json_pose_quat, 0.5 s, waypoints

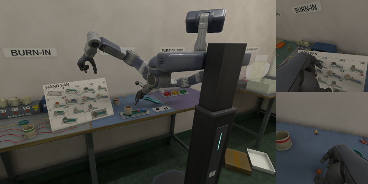R 535 148 42, 11 41 -91, 97 -25 0, 22, tips 15 21 124, 15 73 125, 6 43 74, -10 40 66, -22 39 59. L 394 524 358, 27 -26 -93, -70 -71 -1, 37, tips 15 -11 124, 15 -82 126, 7 -44 74, -10 -40 66, -21 -39 60. Base. Camera -554 615 533, 86 -39 -32, -40 -91 1
{"right": {"position": [0.535, 0.148, 0.042], "rotation": [0.132, -0.773, -0.596, -0.172], "gripper": 0.022, "thumb": [0.015, 0.021, 0.124], "index": [0.015, 0.073, 0.125], "middle": [0.006, 0.043, 0.074], "ring": [-0.010, 0.040, 0.066], "little": [-0.022, 0.039, 0.059]}, "left": {"position": [0.394, 0.524, 0.358], "rotation": [0.069, 0.908, -0.372, 0.176], "gripper": 0.037, "thumb": [0.015, -0.011, 0.124], "index": [0.015, -0.082, 0.126], "middle": [0.007, -0.044, 0.074], "ring": [-0.010, -0.040, 0.066], "little": [-0.021, -0.039, 0.060]}, "base": [0.000, 0.000, 0.000]}

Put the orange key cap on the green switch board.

{"right": {"position": [0.541, 0.147, 0.015], "gripper": 0.012, "thumb": [0.015, 0.029, 0.124], "index": [0.015, 0.066, 0.125], "ring": [-0.009, 0.040, 0.066], "little": [-0.021, 0.039, 0.059]}, "left": {"position": [0.395, 0.524, 0.358], "index": [0.015, -0.083, 0.126], "middle": [0.007, -0.044, 0.073], "little": [-0.022, -0.039, 0.059]}}
